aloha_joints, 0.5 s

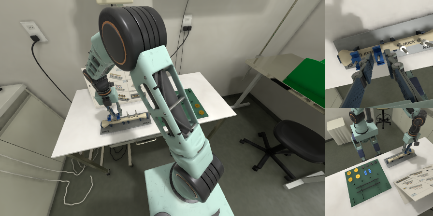R joints -28 32 8 96 -7 52 39, 464 285 881, 1 -1 -100, 0 -100 1, 29. Torso joints 289. Base. Camera -5 116 1421, 62 -16 -76, -26 -97 0
[-0.482, 0.566, 0.146, 1.674, -0.118, 0.905, 0.675, 0.21, 0.289, 0.000, 0.000, 0.000]

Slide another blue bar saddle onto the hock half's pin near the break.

[-0.355, 0.416, 0.141, 1.746, -0.078, 0.982, 0.527, 0.23, 0.289, 0.000, 0.000, 0.000]
